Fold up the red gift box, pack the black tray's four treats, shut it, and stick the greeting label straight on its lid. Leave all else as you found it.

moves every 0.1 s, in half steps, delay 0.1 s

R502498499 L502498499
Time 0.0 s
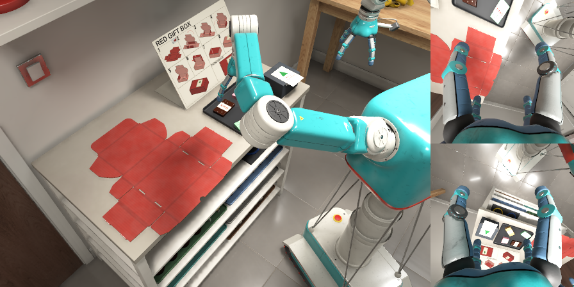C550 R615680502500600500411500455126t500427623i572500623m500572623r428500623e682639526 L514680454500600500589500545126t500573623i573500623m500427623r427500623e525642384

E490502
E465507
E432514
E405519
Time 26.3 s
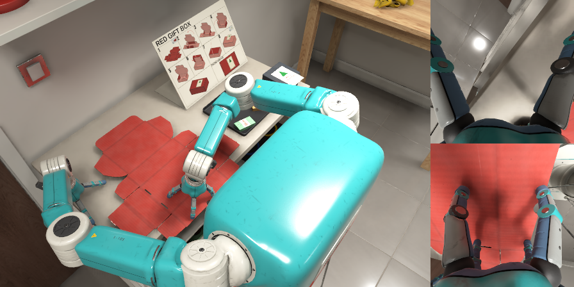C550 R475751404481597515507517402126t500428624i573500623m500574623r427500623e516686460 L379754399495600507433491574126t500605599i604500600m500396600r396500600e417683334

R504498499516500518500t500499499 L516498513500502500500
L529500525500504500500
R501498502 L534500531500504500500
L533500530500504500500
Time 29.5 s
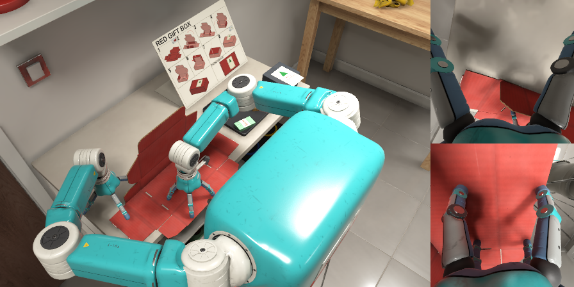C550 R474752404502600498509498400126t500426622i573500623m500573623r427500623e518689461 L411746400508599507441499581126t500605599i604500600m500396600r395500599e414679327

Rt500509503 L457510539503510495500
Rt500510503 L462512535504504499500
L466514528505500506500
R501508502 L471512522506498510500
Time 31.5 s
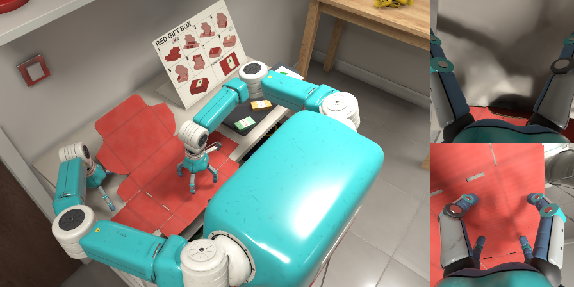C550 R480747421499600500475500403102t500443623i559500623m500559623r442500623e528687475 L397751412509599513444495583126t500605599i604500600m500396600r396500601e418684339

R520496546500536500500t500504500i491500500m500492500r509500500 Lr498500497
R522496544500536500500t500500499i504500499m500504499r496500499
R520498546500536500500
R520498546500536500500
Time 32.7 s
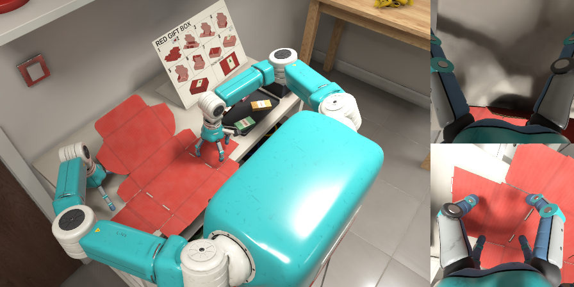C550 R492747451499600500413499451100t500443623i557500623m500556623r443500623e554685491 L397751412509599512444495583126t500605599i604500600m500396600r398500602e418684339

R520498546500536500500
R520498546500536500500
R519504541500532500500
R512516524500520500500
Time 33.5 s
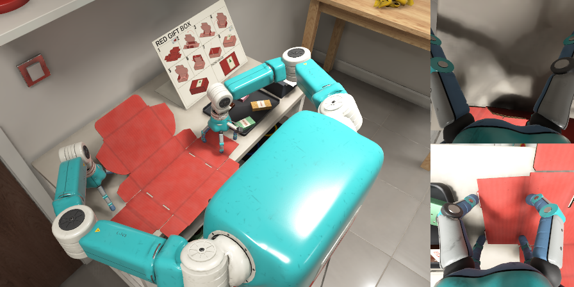C550 R498752466499600499401499489100t500443623i557500623m500556623r443500623e565687493 L397751412509599512444495583126t500605599i604500600m500396600r398500602e418684339

R502512499 L525482476496500493500
L528484474496502493500r496500495
Rm500501501 L529486478498504494500r495500494
Rt500501501i499500501 L532488476497500497500r495500493
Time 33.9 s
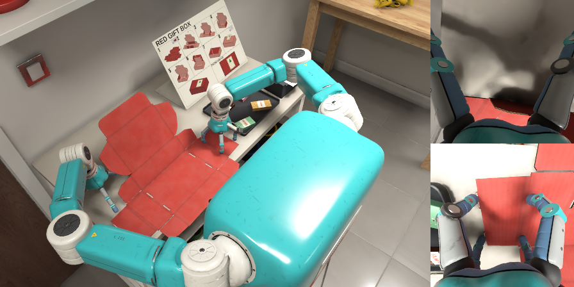C550 R498752466498600498401498489100t500443623i557500623m500556623r443500623e565688493 L402748408513599511444498583126t500605599i604500600m500396600r398500602e417683335

L533488474498496501500r495500493
L535490470495494504500e490478467
L537490469495492507500r496500494e491478471
Ri499500501m500501500 L533488474492496512500
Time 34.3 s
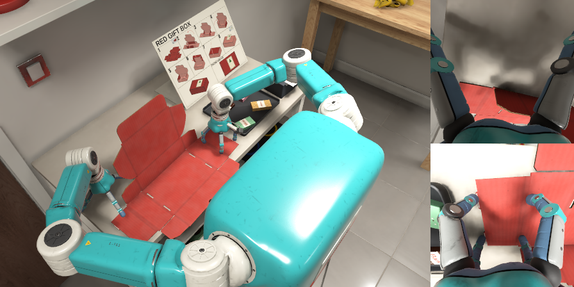C550 R498752466498600498401498488100t500443623i557500623m500556623r443500623e565688493 L409746402513599509442500581126t500605599i604500600m500396600r396500600e415680328

L530488477487502516500r496500494
L530490477486504517500
R503510500503502497500 L532498476486502517500
L532508476487496516500
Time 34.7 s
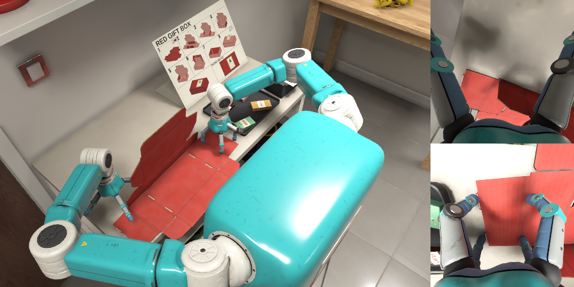C550 R498752466498600498401498488101t500444624i557500623m500558623r443500623e565688493 L415744397502600502440500580126t500605599i604500600m500396600r395500598e414675325

Rm500499501 L526516478489492515500
Ri498500502 L500508500497500503500
L473498523507508489500
L457502536513508481500
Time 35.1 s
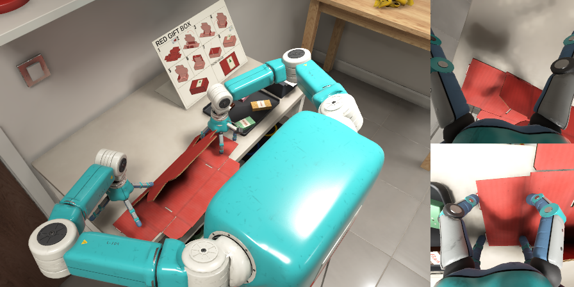C550 R498752466498600498401498488101t500444624i557500623m500558623r443500623e565688493 L419745394496600497438500579126t500605599i604500600m500396600r395500599e414675325

Rt500500499m500498500 L456512537516504479500
L459516532514500483500
L459514526511500488500
Rt500499500i497500501 L458508522
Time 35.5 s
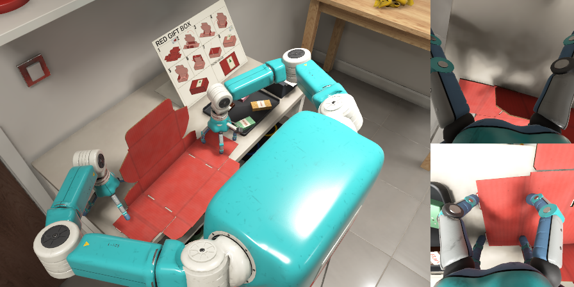C550 R498752466499600498401498488101t500444623i557500624m500558623r443500623e565688493 L410748401511599507441500581126t500605599i604500600m500396600r395500599e414680327

Ri497500500 L453506516500500503500r497500496
Rm500497501 L454510510504500505500r499500499
L458514506508500504500
L474510501
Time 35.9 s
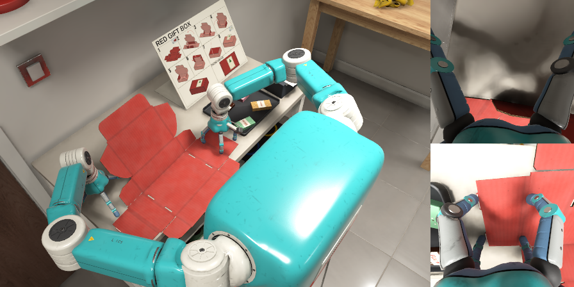C550 R498752466499600498401498488102t500443623i557500623m500558623r443500623e565688493 L401750405512599510441499581126t500605599i604500600m500396600r396500600e416683332

Lr499500498
Rt500501501
Ri496500501m500496501 L500498500
hold
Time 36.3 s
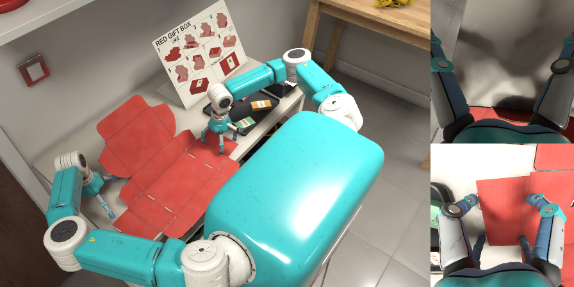C550 R498752466498600498401498488102t500443623i557500623m500558623r443500623e565688493 L397752405511599513441496581126t500605599i604500600m500396600r397500601e416684332

R504508499
R510490494
R515470487503500497500t500501500m500495501
R509460477499488498500i499500500m500498500
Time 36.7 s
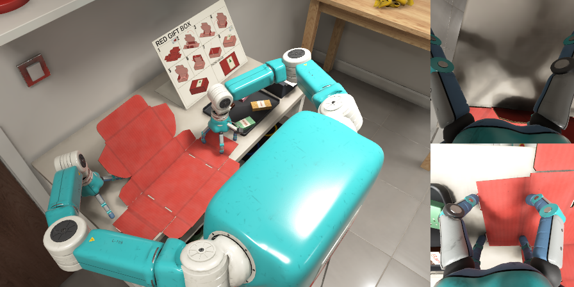C550 R499752465499600499401499489099t500444624i556500623m500556624r443500623e565687494 L397752405511599513441496581126t500605599i604500600m500396600r398500603e416684332

R503464466493478498500t500500499i502500500m500501500e487480500
R496476464490470498500m500503499
R489488465490466498500t500499500
R486494462489466499500
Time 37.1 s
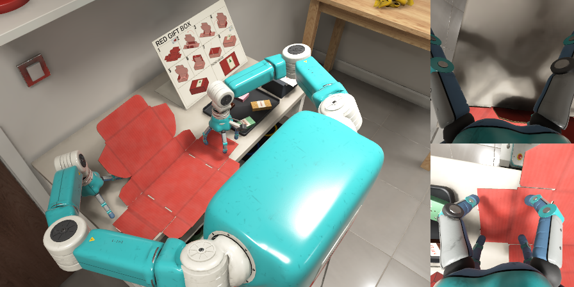C550 R500745460500600496403499478097t500444623i555500624m500555624r443500623e564684494 L397752405511599513441496581126t500605599i604500600m500396600r398500603e416684332

R486494462489466499500
R486494462489464499500
R487494463489464499500
R487494463489466499500
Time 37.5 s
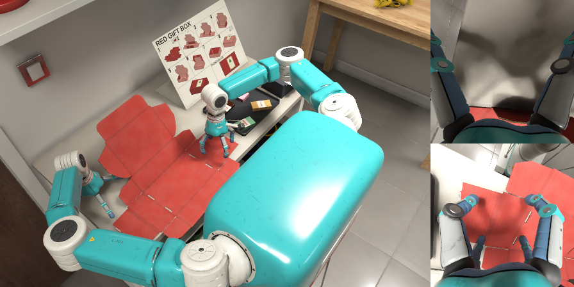C550 R496744451504599487414497450100t500443623i556500624m500557623r443500623e557685492 L397752405511599513441496581126t500605599i604500600m500396600r398500603e416684332

R488494461489466499500
R486494462489466499500
R486494462489466499500
R487494463489464499500
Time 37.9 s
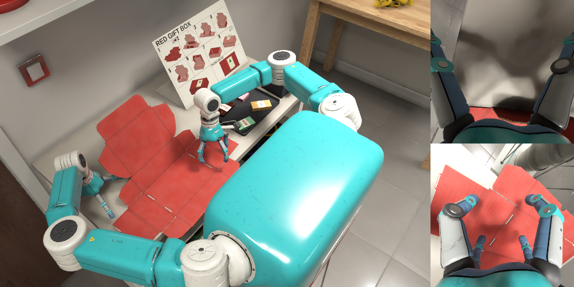C550 R493743443510597480430493429100t500443623i556500624m500557623r443500623e551687489 L397752405511599513441496581126t500605599i604500600m500396600r398500603e416684332

R488494461489464499500
R486494462489466499500
R486494462489466499500
R486494462489466499500
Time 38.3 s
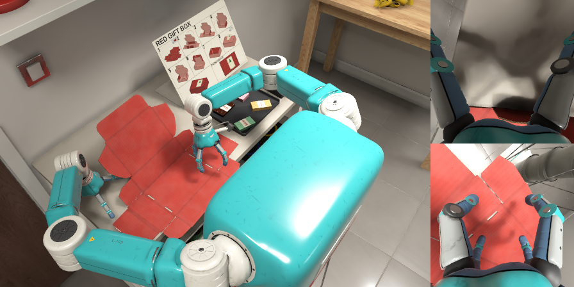C550 R490743434517595475451486414100t500443623i556500624m500557623r443500623e543689485 L397752405511599513441496581126t500605599i604500600m500396600r398500603e416684332

R489494462489466499500
R486494462489466499500
R486494462489466499500 L502498496
R486494462489464499500 L498500479496498501500
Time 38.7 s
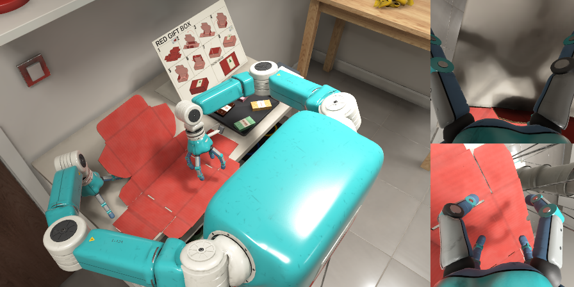C550 R487742426525593472475479406100t500443623i556500624m500557623r443500623e535690479 L397752405511599513441496581126t500605599i604500600m500396600r398500603e416684332

R488494461489464499500 L494502458493494504500
R488494461489466499500e463498466 L492502447491492505500
R489494465492468499500e467496467 L494502450491492505500
R495496478494480500500e480498480 L497500471
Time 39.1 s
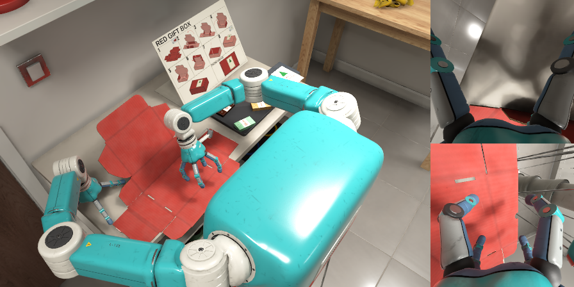C550 R484741419533590472498471404100t500443623i556500624m500557623r443500623e527691472 L396753399509599509439498579126t500605599i604500600m500396600r398500603e415682327

R499498493 L499498490
hold
hold
Rt500493500i508500500m500506501r494500501
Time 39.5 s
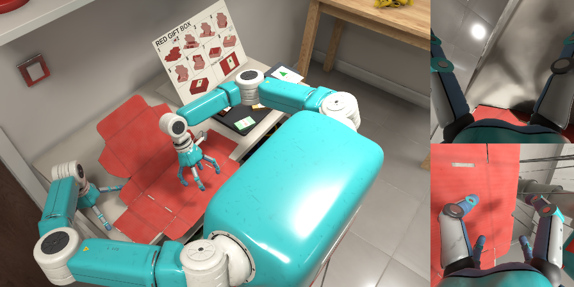C550 R483741415536589473509468406100t500443623i556500624m500557623r443500623e524690469 L395753394507600506437500577126t500605599i604500600m500396600r398500603e414682324

Rt500498502i511500499m500510499r498500502
R502498499t500498502i519500495m500518495r497500502
Rt500497501i518500493m500518493r496500500
Rt500494500i518500492m500518492r494500500
Rt500492499i516500492m500514493r493500499
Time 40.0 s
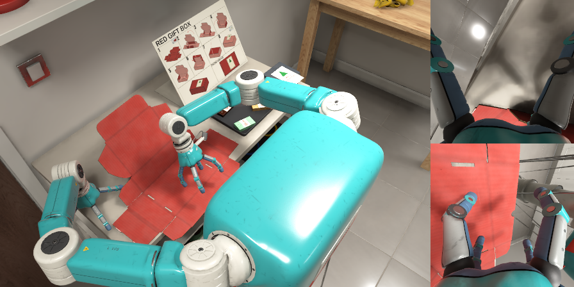C550 R483741415536589473509468406121t500439625i573500620m500573620r438500625e524690469 L395753394508600506437500577126t500605599i604500600m500396600r398500603e414682324

Rt500491498i512500493m500511494r494500499
Ri509500495m500508496r494500499
Ri507500496m500506497r495500499
Ri506500497m500505497
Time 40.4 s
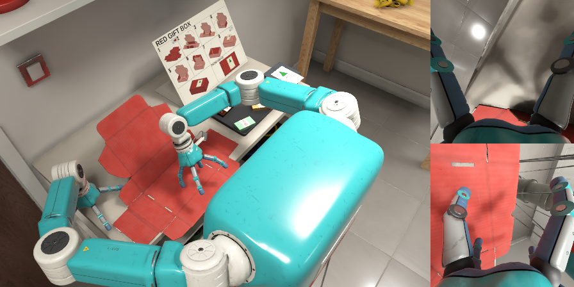C550 R483741415536589473509468406126t500429624i588500613m500586613r431500624e524690469 L395753394508600506437500577126t500605599i604500600m500396600r398500603e414682324

Ri505500496m500505497
Ri505500496m500505497
R502500499i503500497m500505497 L500498497
R500516497m500505496 L502502487497498503500
R500534497m500503498 L505508475495496504500
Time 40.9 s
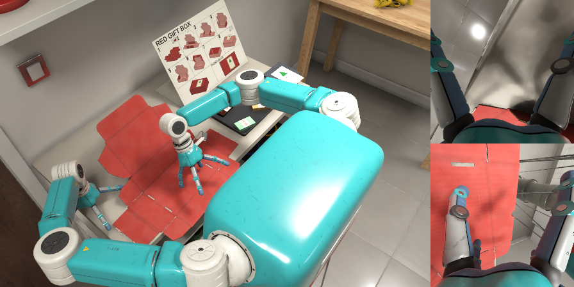C550 R483741415536589473509468406126t500427623i597500607m500595609r427500623e524691469 L395753394508600506437500577126t500605599i604500600m500396600r398500603e414682324

R502534496 L505512469497496505500
R503524497 L507510471495496507500
R502518499 L508498475494496508500
Rt500502501 L510488481494498505500
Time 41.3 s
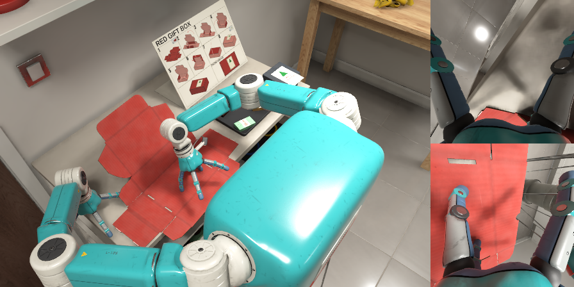C550 R483746415536590474509469405126t500426623i596500608m500599606r427500623e524693468 L396756388503600503434500575126t500605599i604500600m500396600r398500603e414681320

L516480481495496507500
L522476479495492507500
L524472479497490505500
Rr498500499 L526474481497490505500r496500495
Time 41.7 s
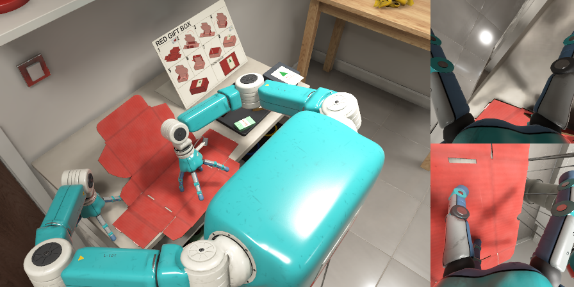C550 R483746414534590475509470405126t500426623i596500608m500598606r428500623e524693468 L399752383497600499431499573126t500605599i604500600m500396600r398500603e413678315

L527476485498492507500r495500494
L531476490497490505500
L532476491497490505500r495500493
L532478494497490505500
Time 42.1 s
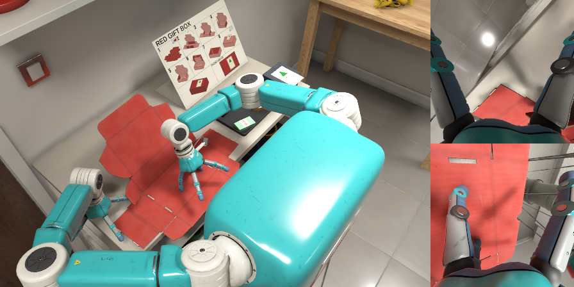C550 R483747414534591475509470405126t500426623i596500608m500598606r428500623e524693468 L405747380493600497426497567126t500605599i604500600m500396600r396500601e413674312

L544478499498486507500r496500494
L558476506498480507500
L563482515498478507500r495500494
L559492523500476506500e502496543
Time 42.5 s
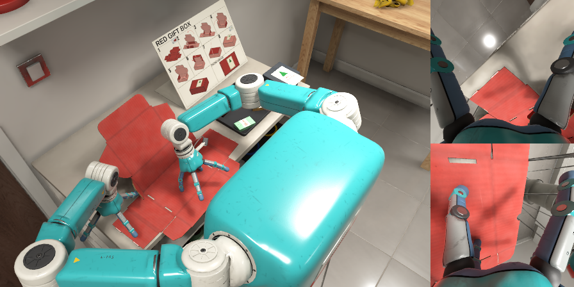C550 R483747414534591475509470405126t500426623i596500608m500598606r428500623e524693468 L415742380488599494419493558126t500605599i604500600m500396600r396500600e412671313

L553500531501474504500
L546506532501474504500r495500493
L537512534500474503500
L527516535500476500500
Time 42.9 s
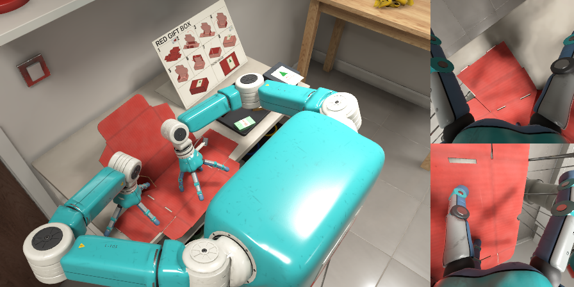C550 R483747414534591475510470405126t500427623i596500608m500598606r428500623e524693468 L427742386485599492410489542126t500605599i604500600m500396600r396500600e413672323

L519518531500478500500r495500492
L512520527500480500500
L502518521498486501500
L496514517497492500500
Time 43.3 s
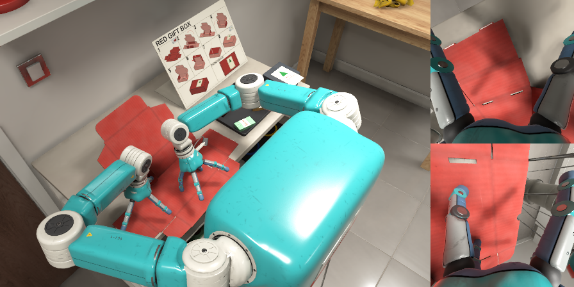C550 R483747414534591475510470405126t500427623i596500608m500598606r428500623e524693468 L432746392486598490404489525126t500605599i604500600m500396600r395500599e415676332

L493496504
L489478491499502498500
L490468485497504500500
L488468486497504500500
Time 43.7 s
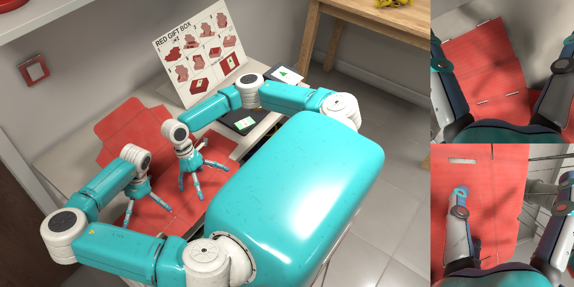C550 R483747414534591475510470405126t500427623i596500608m500598606r428500623e524693468 L431746393487598488403490523126t500605599i604500600m500396600r395500599e415676333

L485468489497506497500r495500492
L479468491499506496500
L478468492498506494500
L480468488498508494500r498500497
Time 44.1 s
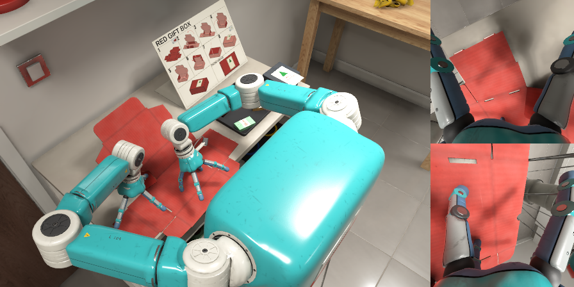C550 R483747414534591475510470405126t500427623i596500608m500598606r428500623e524693468 L428739390488598487404492527126t500605599i604500600m500396600r395500599e414672329

L497472471495518491500r499500499
L521478453492528491500
L554486452494526490500r499500499
L579494457497522490500
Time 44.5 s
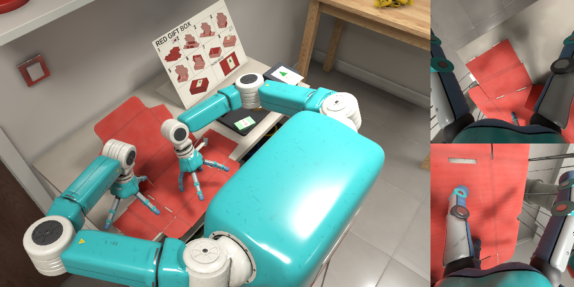C550 R483747414534590475509470405126t500427623i596500608m500598606r428500623e524693468 L428733384492598485408498539126t500605599i604500600m500396600r396500601e413669323

L590498461498518488500
L593498461498518488500
L593498461498518488500e502500512
L590498461498518488500
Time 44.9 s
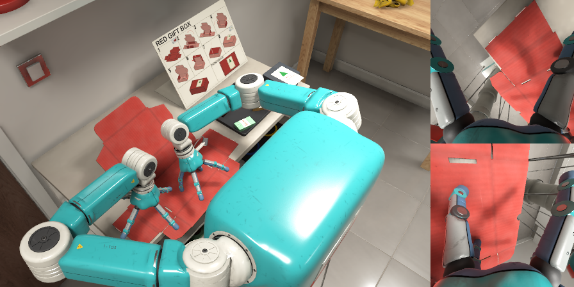C550 R483747414534590475510470405126t500427623i596500608m500598606r428500623e524693468 L447732375497599484416506553126t500605599i604500600m500396600r396500600e413669321

L588500462497522487500
L585506462496526485500
L572512465494528487500
L559518468494530487500
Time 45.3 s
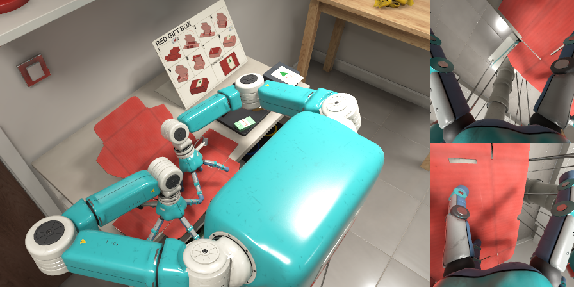C550 R483747414534591475510470405126t500427623i596500608m500598606r428500623e524693468 L467733366503598482427514567126t500605599i604500600m500396600r396500600e414671326

L549522471493532485500
L546524474493534485500
L547526476494534487500
L550528479494534487500
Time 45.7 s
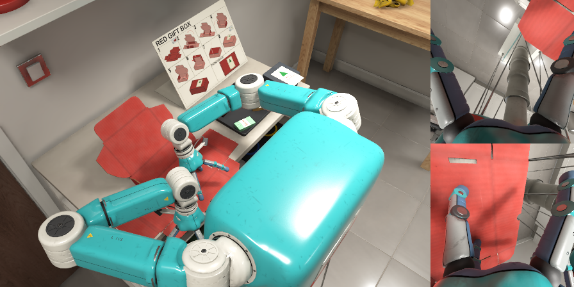C550 R483747414534591475510470405126t500427623i596500608m500598606r428500623e524693468 L479738360508597476447524581126t500605599i604500600m500396600r396500600e415679333

L556534489495530488500
L558538501496526493500
L538526505499516496500
L513508502
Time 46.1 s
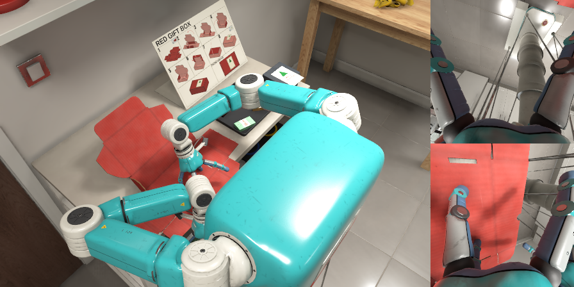C550 R483747414534591475510470405126t500427623i596500608m500598606r428500623e524693468 L492746357509595471469531590126t500605599i604500600m500396600r396500600e421689344

Rr499500500 L500498500500500500500
hold
Rr498500500 L498502501
L498528501504498502500
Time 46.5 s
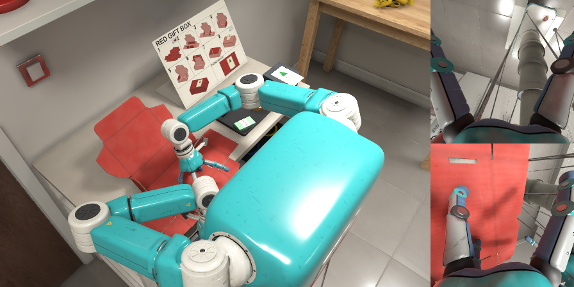C550 R483747414534591475510470405126t500427623i596500608m500598606r428500623e524693468 L494747357509595470472531591126t500605599i604500600m500396600r396500600e422690346

Rr497500499 L498556501510498502500
L498566501513498502500
L495562507513496502500e504532481
L481548518514494504500e499514480
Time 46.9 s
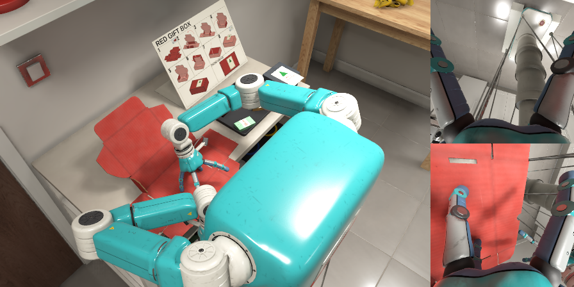C550 R483746414534591475510470405126t500427623i596500608m500598606r428500624e524693468 L494757357507597476470525592126t500605599i604500600m500396600r396500600e423697343

L468530527515494506500
L474504525511494504500
L486478517507494502500
L494464508505496503500
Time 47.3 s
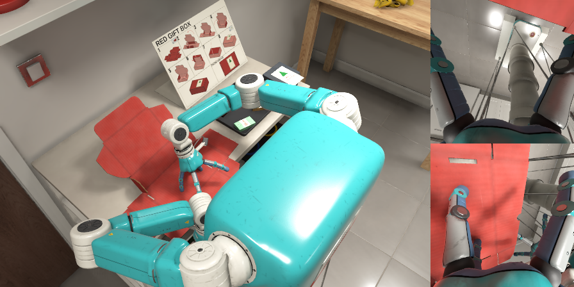C550 R483746414534591475510470405126t500427623i596500608m500598606r428500624e524693468 L489764362505599485465516593126t500605599i604500600m500396600r396500600e422698339

L496458501
L498454501503500500500
L498452501
L495450504504500502500
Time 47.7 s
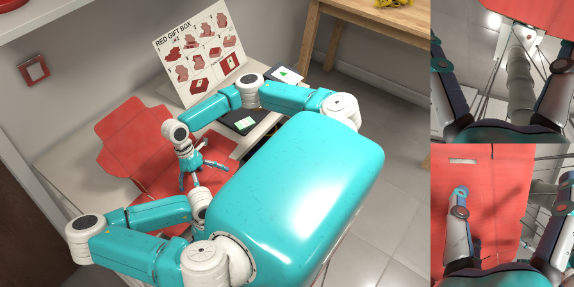C550 R483747414534591475510470405126t500427623i596500608m500598606r428500624e524693468 L488757363504599488464513592126t500603601i604500600m500396600r396500600e421693340

L492450506t500504495
L486458512505500503500
L482468516507500502500t500506492
L477476519507498502500
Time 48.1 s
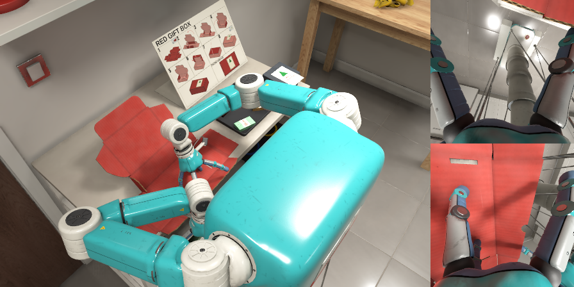C550 R483747415534591475510470405126t500427623i596500608m500598606r427500623e524693468 L487747364503599489464511593126t500601603i604500600m500396600r396500600e419686340

L473480520508498504500t500507490
L470484523t500507491
Rr501500500 L471486525t500507490
L481490518
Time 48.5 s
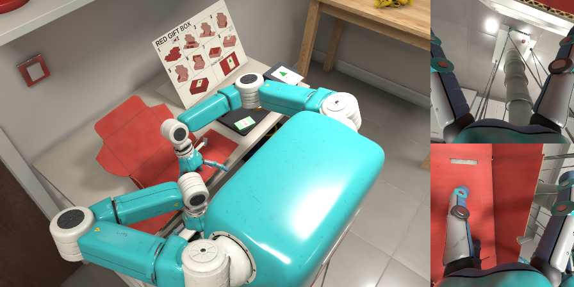C550 R482747415534591475510470405126t500427623i596500608m500598606r426500623e524693468 L481743368502600492464508593126t500603601i604500600m500396600r396500600e417682337

Rr503500500 Lt500506490
R506514500r505500501 L497498503t500506491
Rr506500502
Ri495500505m500498502r508500503 Lt500507490
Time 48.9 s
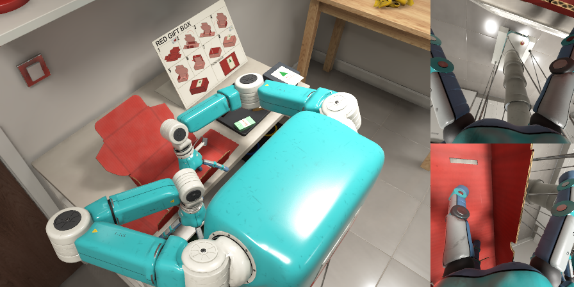C550 R482747415534591475510471405126t500427623i596500608m500598606r426500622e524693468 L479742370502600493464507593126t500604600i604500600m500396600r396500600e417680336

Ri487500510m500489509r509500504
Ri483500512m500484513r509500505
Ri483500510m500484511r507500504
Ri482500509m500482510r509500504
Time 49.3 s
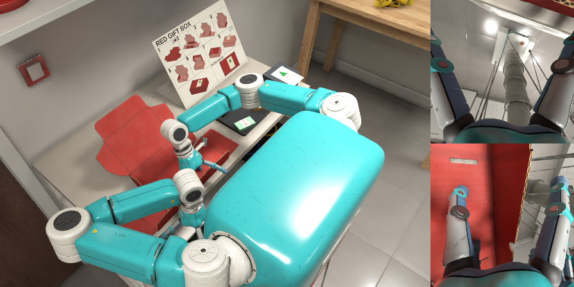C550 R482747415534591475510471405126t500427623i589500614m500593611r426500622e524693468 L479742370502600493464507593126t500605599i604500600m500396600r396500600e417680336

Ri481500508m500482509r510500504
Ri481500506m500481507
Ri481500505m500481506r507500502
Ri480500503m500480505r502500500
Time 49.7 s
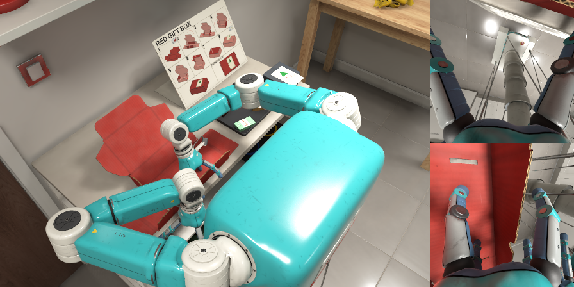C550 R482747415534591475509470405126t500427623i565500626m500569625r427500624e524693468 L479742370502600493464507593126t500605599i604500600m500396600r396500600e417680336

Ri480500502m500480503r499500499
Ri480500501m500480502r499500499
Ri481500499m500480500r500500499
hold
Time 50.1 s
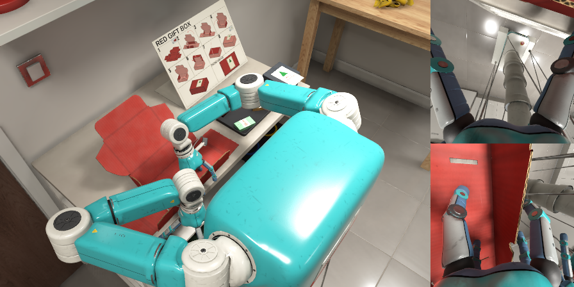C550 R482747415534591475510470405106t500427623i542500629m500546630r426500623e524693468 L479742370502600493464507593126t500605599i604500600m500396600r396500600e417680336

Ri501500498m500501498r502500501
Ri482500495m500487497r504500502
Ri483500496m500481496r507500504
Ri485500497m500482496
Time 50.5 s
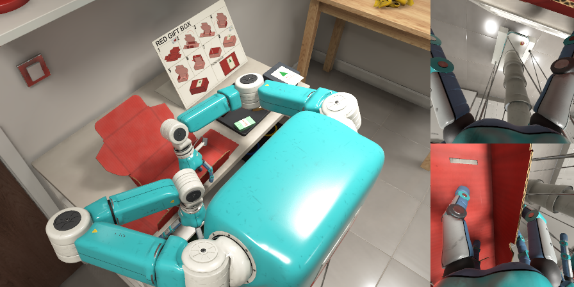C550 R482747415534591475510470405094t500428623i530500627m500535628r426500622e524693468 L479742370502600493464507593126t500605599i604500600m500396600r396500600e417680336

Ri490500498m500485496r507500504
Ri489500497r509500504
Ri487500496r510500504
Ri487500495r509500503 L498498501500500500500
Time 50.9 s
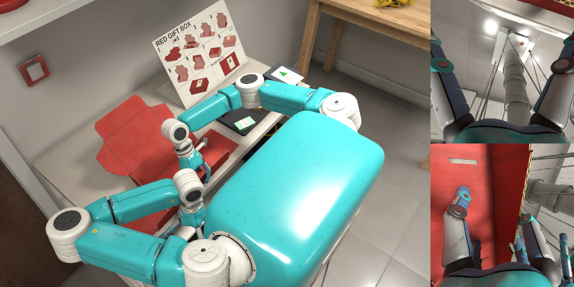C550 R482747415534591474510470405075t500428623i515500624m500516625r426500623e524693468 L479742370502600493464507593126t500605599i604500600m500396600r396500600e417680336

L500498500t500504494
Lt500501498
Lt500500499
Lt500500501
